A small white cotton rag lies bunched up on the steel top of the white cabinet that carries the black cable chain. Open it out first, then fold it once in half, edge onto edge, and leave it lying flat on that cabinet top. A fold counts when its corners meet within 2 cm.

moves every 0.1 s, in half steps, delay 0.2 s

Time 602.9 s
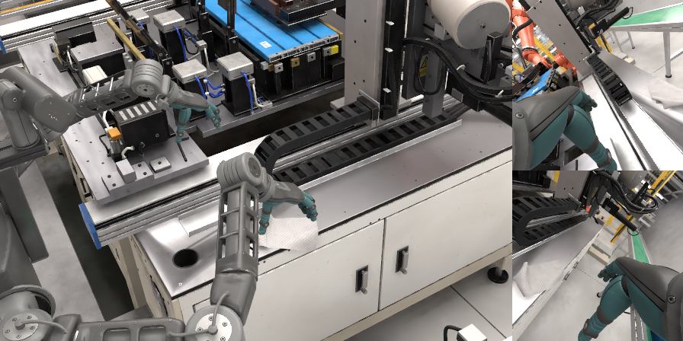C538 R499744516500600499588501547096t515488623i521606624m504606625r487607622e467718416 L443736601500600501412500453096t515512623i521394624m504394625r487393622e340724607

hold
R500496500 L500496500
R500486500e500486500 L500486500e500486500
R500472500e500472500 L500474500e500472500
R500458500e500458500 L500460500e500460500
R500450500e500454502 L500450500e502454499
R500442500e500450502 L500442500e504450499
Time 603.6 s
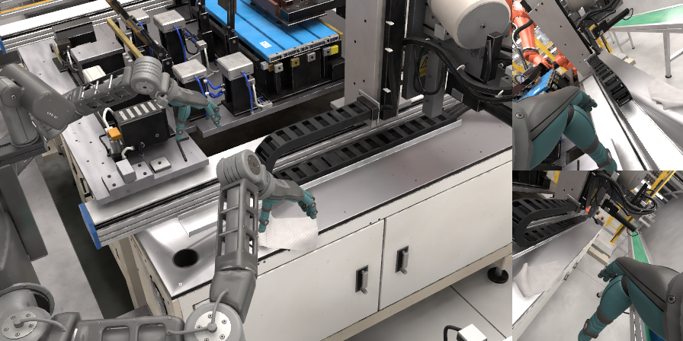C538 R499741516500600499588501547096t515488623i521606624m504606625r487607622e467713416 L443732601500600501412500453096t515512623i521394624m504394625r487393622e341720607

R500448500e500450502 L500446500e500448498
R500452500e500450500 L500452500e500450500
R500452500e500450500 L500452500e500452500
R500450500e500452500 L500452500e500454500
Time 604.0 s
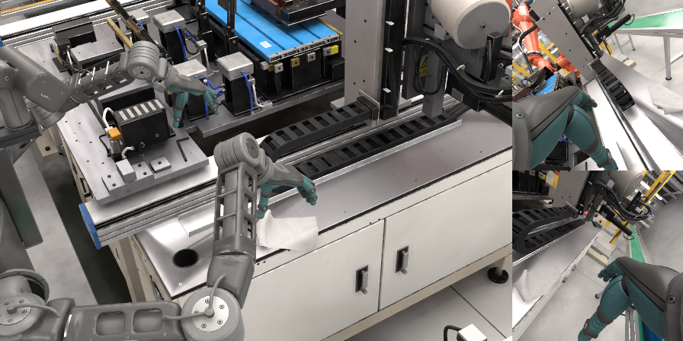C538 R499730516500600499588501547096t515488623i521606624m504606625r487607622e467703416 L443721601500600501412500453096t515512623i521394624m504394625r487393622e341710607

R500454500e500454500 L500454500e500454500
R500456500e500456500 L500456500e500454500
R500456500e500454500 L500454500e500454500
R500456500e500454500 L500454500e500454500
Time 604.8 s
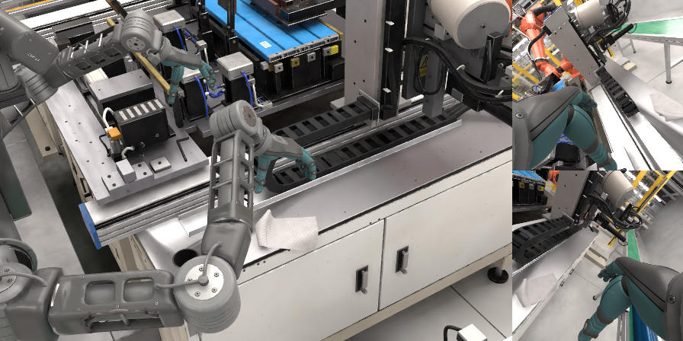C538 R499711516500600499588501547096t515488623i521606624m504606625r487607622e467684416 L443702601500600501412500453096t515512623i521394624m504394625r487393622e341691607

R500486500 L500484500e494478501
hold
hold
hold
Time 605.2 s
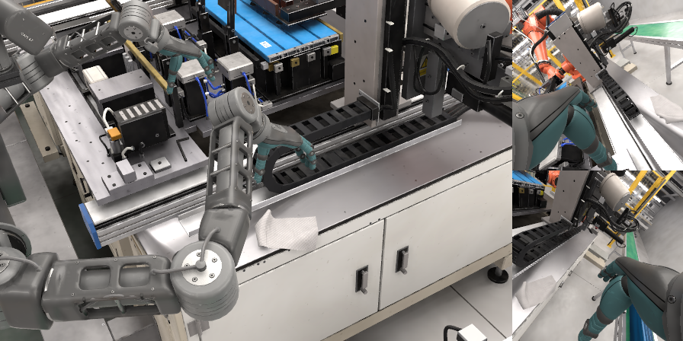C538 R499706516500600499588501547096t515488623i521606624m504606625r487607622e467679416 L443697601500600501412500453096t515512623i521394624m504394625r487393622e340686607

hold
hold
L500500500 B500500498
B501500491
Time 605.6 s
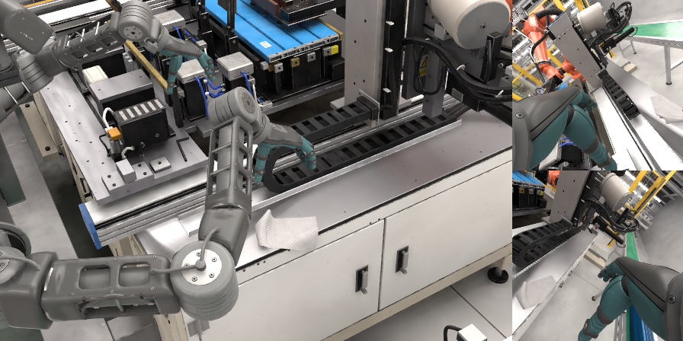C538 R499706516500600499588501547096t515488623i521606624m504606625r487607622e467679416 L443697601500600501412500453096t515512623i521394624m504394625r487393622e340686607

B503500478
B505500464
B506500450
B507501438
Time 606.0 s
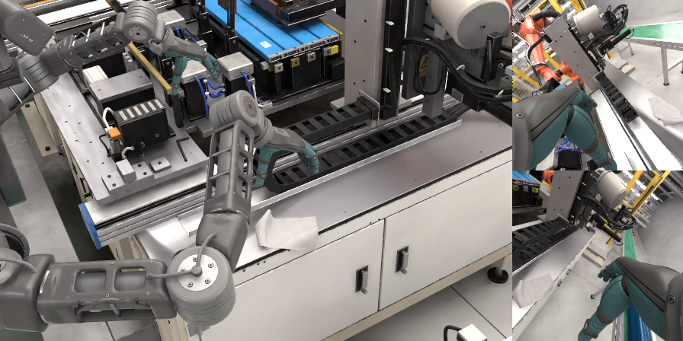C538 R502706508500600499591501542096t515488623i521606624m504606625r487607622e465679410 L451697597500600501409500458096t515512623i521394624m504394625r487393622e349686607

B508501429
B510501423
B510501419
B509503418
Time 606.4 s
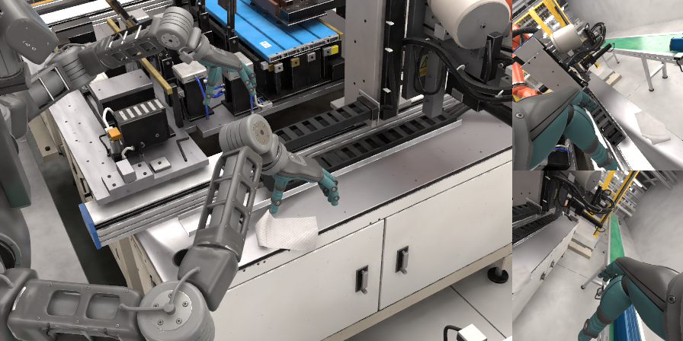C538 R510706481500600499597501524096t515488623i521606624m504606625r487607622e455679391 L476697577500600501403500476096t515512623i521394624m504394625r487393622e378686606

B508503420
B508503425
B507502432
B505502443
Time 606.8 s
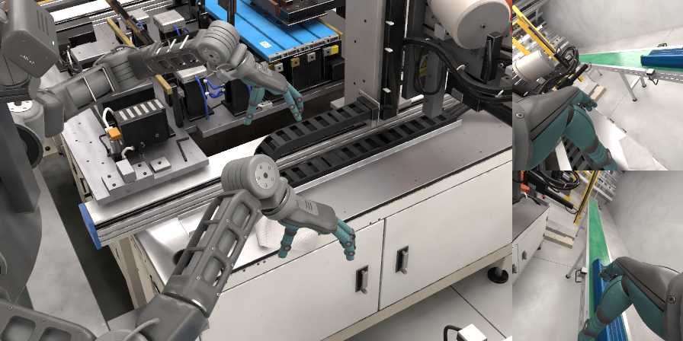C538 R512706447499600500600501502096t515488623i521606624m504606625r487607622e439679371 L500697548500600501400500498096t515512623i521394624m504394625r487393622e411686599

B502501455
B500500469
B499500483
hold
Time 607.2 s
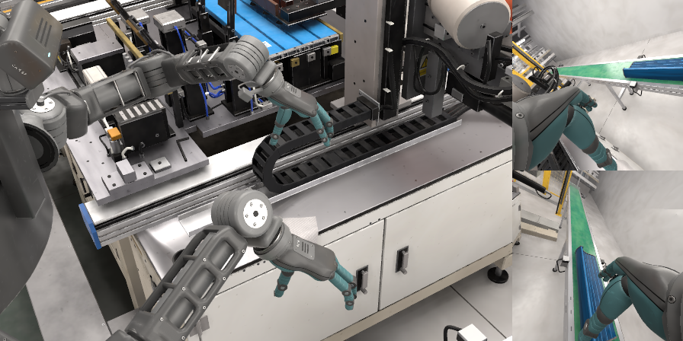C538 R508706427499600500599501489096t515488623i521606624m504606625r487607622e426679362 L511697528500600501401500511096t515512623i521394624m504394625r487393622e429686591

hold
hold
hold
hold
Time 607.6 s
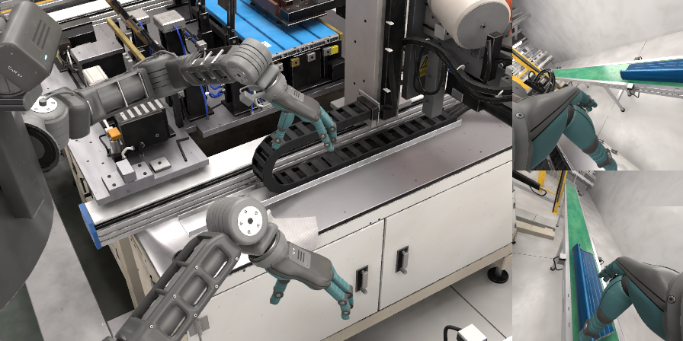C538 R508706425499600500599501488096t515488623i521606624m504606625r487607622e425679361 L511697527500600501401500512096t515512623i521394624m504394625r487393622e429686590

hold
hold
hold
L504526511500496500500t500494501i500506501m500507500r500507500
L505554524500494500500t500489501i500512501m500512500r500512500
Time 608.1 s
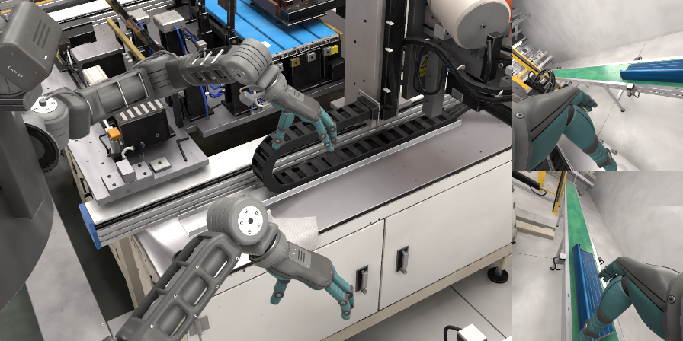C538 R508706425499600499599501488096t515488623i521606624m504606625r487607622e425679361 L511697527500600501401500512096t515512623i521394624m504394625r487393622e429686590

L507584539500490500500t500487501i500514501m500512500r500512500
L510596545500488500500t500487500i500511500m500512500r500512500
L511608550500486500500t500488500i500511500m500512500r500512500
L511608550500486498500t500488500i500511500m500512500r500512500
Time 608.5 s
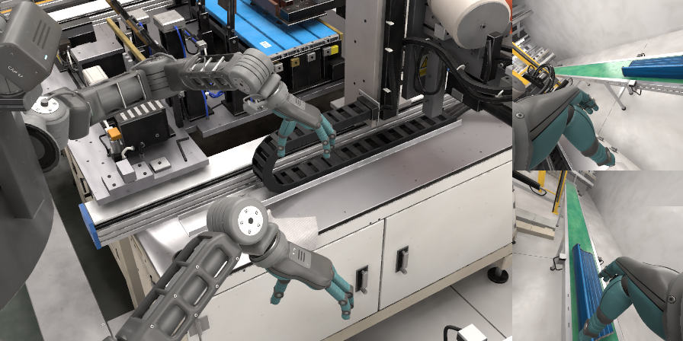C538 R508706425499600500599501488096t515488623i521606624m504606625r487607622e425679361 L512709532500600501400500507077t515500624i521408626m504406625r488406622e424690594

L509610549500486498500t500488500i500511500m500512500r500512500
L509608549500488500500t500489500i500512500m500512500r500512500e474516514
L511608550500486500500t500490500i500505500m500510500r500507500e479512512
L511608550500486498500t500498500i500506500m500505500r500505500e482518506
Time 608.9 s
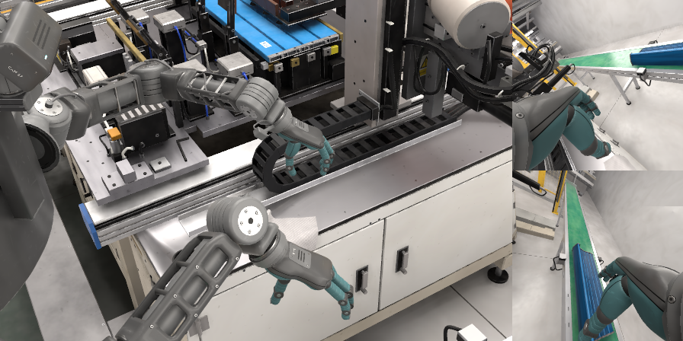C538 R508706425499600500599501488096t515488623i521606624m504606625r487607622e425679361 L515731542500600501400500498048t515485624i521422626m504421625r488421622e418695598

L511610550500486498500t500498500m500503500r500503500
L509608547498488500500t500498499
L510604545500488500500t501487498i500507499m500504499
L508598543500490500500t500496499i500503499m500501499
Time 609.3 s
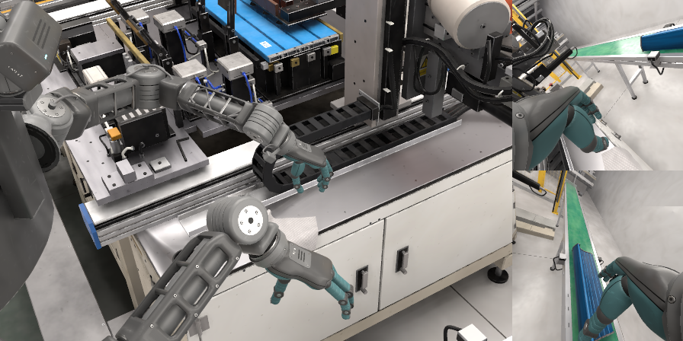C538 R508706425499600500599501488096t515488623i521606624m504606625r487607622e425679361 L517752552501600500401501488035t515479624i521429626m504429625r488428622e415699598

L507594539t500501501i500499500m500499500
L508588537
L506570528
L504550519
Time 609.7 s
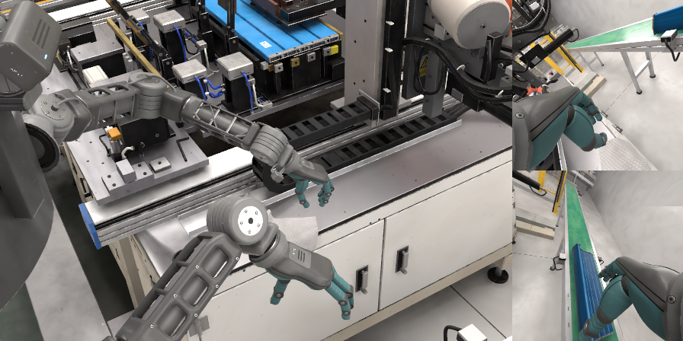C538 R508706425499600499599501488096t515488623i521606624m504606625r487607622e425679361 L519772560500600500401500483029t515475624i521431625m504430625r488429622e415705596

L502526511
L501512504
hold
hold
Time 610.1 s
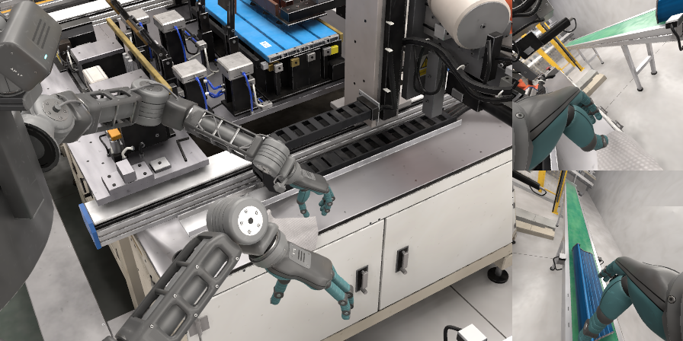C538 R508706425499600499599501488096t515488623i521606624m504606625r487607622e425679361 L520781564500600500401500483031t515476625i521430625m504430625r488429622e415707595

hold
L500518502
L501538504e508508492
L501554504
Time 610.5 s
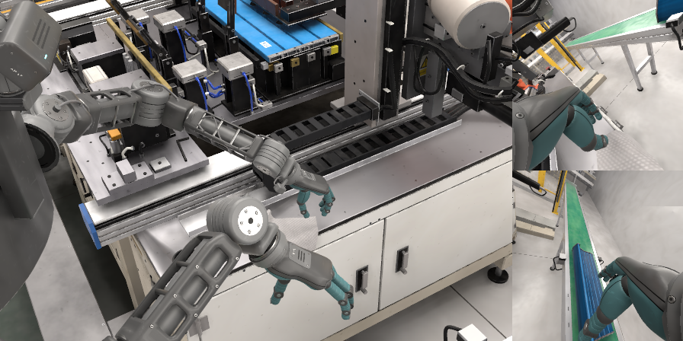C538 R508706425499600500599501488096t515488623i521606624m504606625r487607622e425679361 L520782564501600500401501483031t515476625i521430625m504430625r488429622e415708595

L503552505500500500500
L501548504
L500538502
L500530500
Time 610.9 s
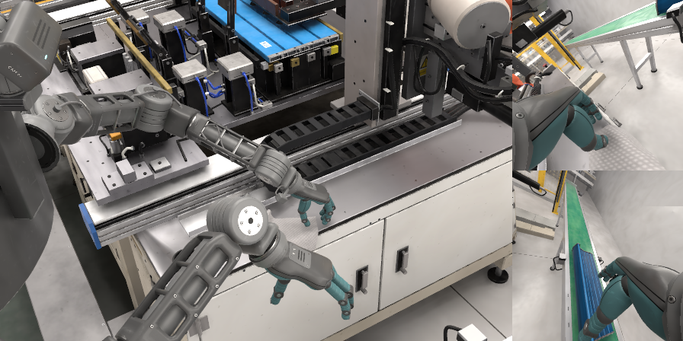C538 R508706425499600499599501488096t515488623i521606624m504606625r487607622e425679361 L520792565500600500401500483031t515476625i521430625m504430625r488429622e417711592

L494540501
L490542500
Li500501500r500504500
Lt501489499i500503500m500501500r500506500
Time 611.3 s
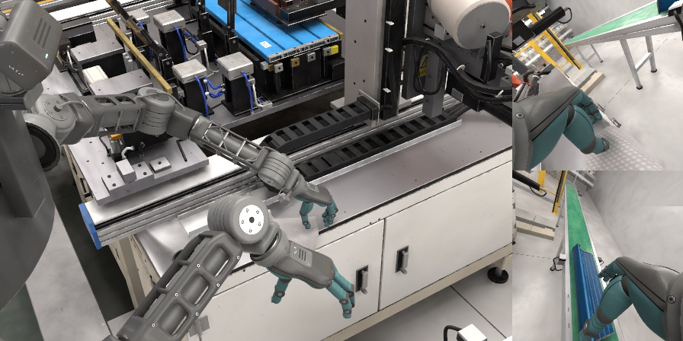C538 R508706426499600500599500488096t515488623i521606624m504606625r487607622e425679361 L522792565500600499401500483037t515483625i521431625m504430625r488429622e418712591

Lt501483497i500506498m500503499
Lt502478496i500508498m500504499
L482544500
L485548501t502484497r500501500
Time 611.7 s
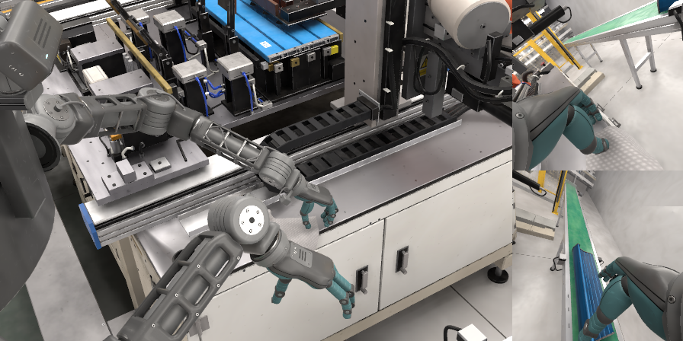C538 R508706426499600500599501488096t515488623i521606624m504606625r487607622e425679361 L522792565499600499401499483026t514476623i521438624m504433624r488435622e418712591

L487550501t501491499i500500501
Lt500501502i500497502m500498502r500502500
Lt500510504i500491503m500495503r500502500
Li500491503r500502500
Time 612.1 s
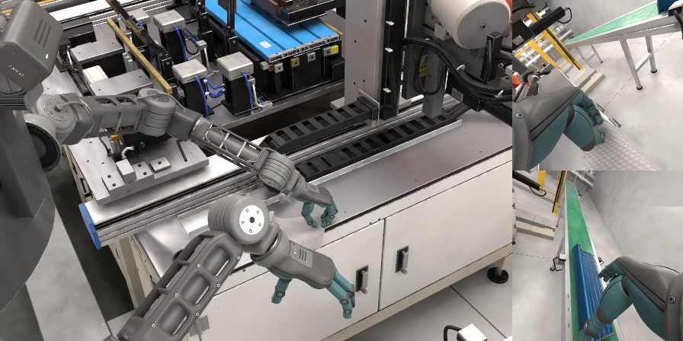C538 R508706426499600500599500488096t515488623i521606624m504606625r487607622e425679361 L523793565501600499401501483010t515465621i521442622m504437622r488436622e418712591

Lt500510504i500492503m500496503r500502500
hold
L474548498
L464550498505498503500i500492502r500498500
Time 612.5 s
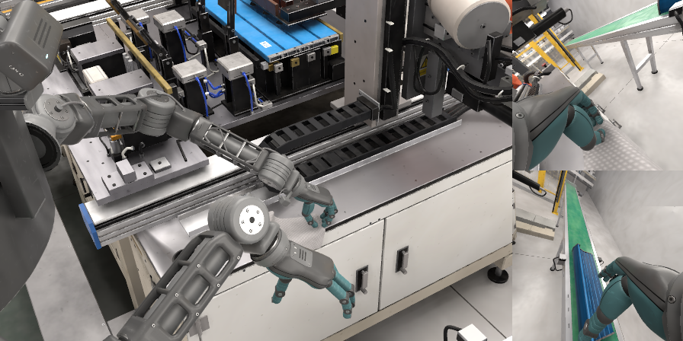C538 R508706426499600500599500488096t515488623i521606624m504606625r487607622e425679361 L523793565502600499401502483011t516466621i521441623m504437623r488438622e418712591

L458550496t499507503i500495502m500498502r500501500
L457550498t500502501i500500501m500500501r500502500
L457550498t500496500i500505500m500504500
L458550496t501490497i500509498m500506499
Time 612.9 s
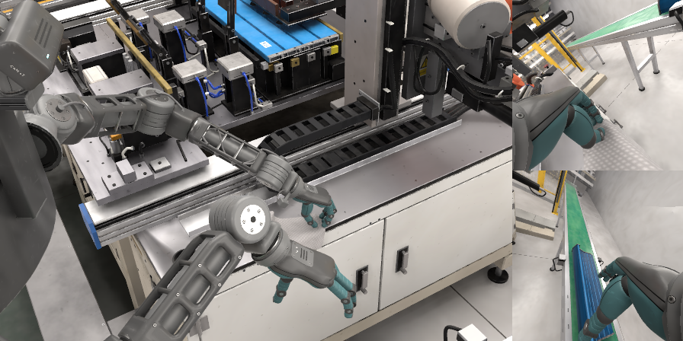C538 R509706425500600500599500488096t515488623i521606624m504606625r487607622e425679361 L522793565504600500402504482012t516463621i521438624m504434624r488439622e416712592

L458552496t501489497i499511497m500506499r500502500
L458552496i499513497m500505499r500503500
L456550496i499512497
L456550496t500497499i500511498r500502500
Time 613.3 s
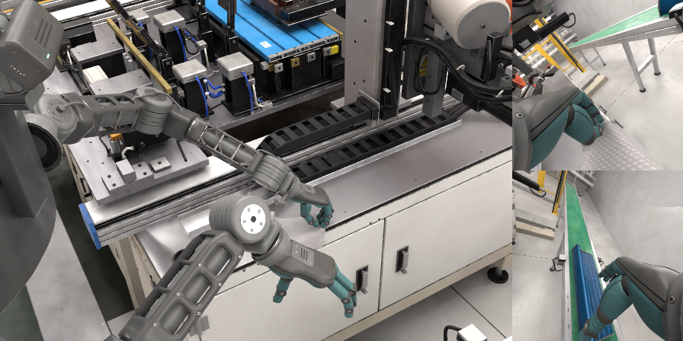C538 R509706426500600500599500488096t515488623i521606624m504606625r487607622e425679361 L521793565506600500402505482000t517453619i521439624m504441623r488441622e415712593

L456550496i500512498m500502500r500502500
L456550496t500496499
L456550494i499513497m500503500r500502500
Lt500496498i499513496m500503499r500502500
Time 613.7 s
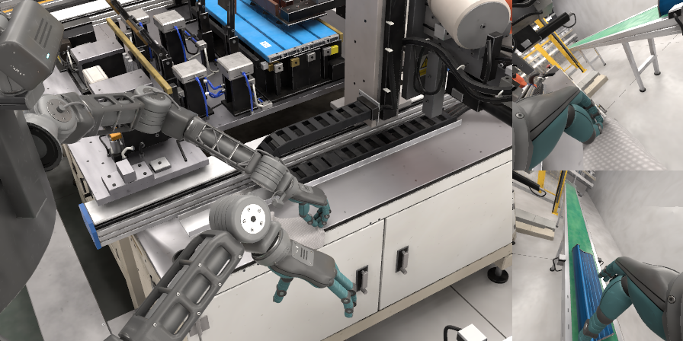C538 R509706426500600500599500488096t515488623i521606624m504606625r487607622e425679361 L520792565506600500402506482000t517452619i521440625m504443623r488444622e414712594

Lt500495498i499514496m500504499r500502500
Lr500502500
hold
Lt500494498i499514496m500503499
Lr500501500
L463550493
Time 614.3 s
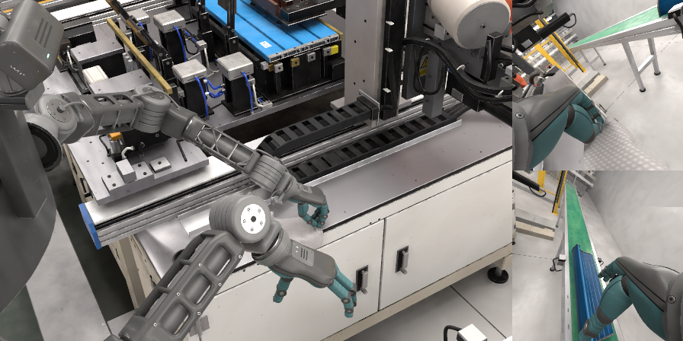C538 R509706426500600500599500488096t515488623i521606624m504606625r487607622e425679361 L519792565506600500402506482000t517452620i522441625m504445624r488447622e414712594

L463532493t501493497i499515495m500504498r500501500
L464508494m500504499r500501500
L473476500r500501500
L491446510t501492497m500504499r500501500
L509430514r500501500
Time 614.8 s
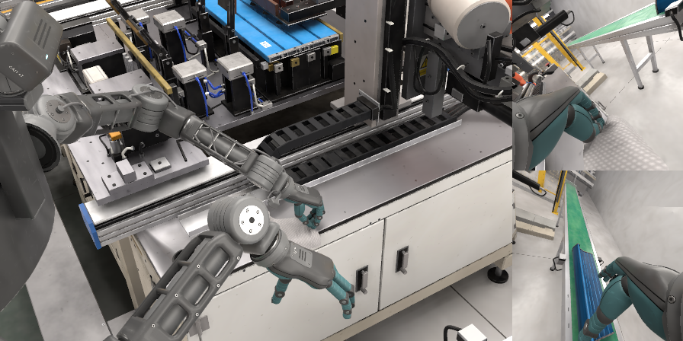C538 R508706425499600499599501488096t515488623i521606624m504606625r487607622e425679361 L514792565501600501402501482000t516452620i522446625m504446624r488448622e413710596

L509444514i498511496r500501500
L503472507t502491496m501504498r500501500
L500490502r500501500
L500498500i498512495m501505498r500501500
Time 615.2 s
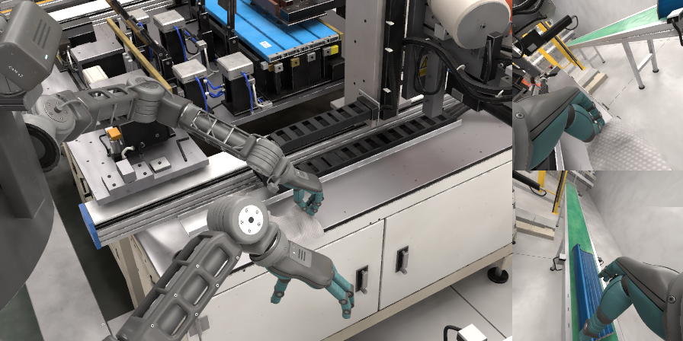C538 R508706425499600500599501488096t515488623i521606624m504606625r487607622e425679361 L516781567501600501402501482000t516452620i522446625m504446624r488450622e412705598

hold
hold
hold
hold
Lt502490496
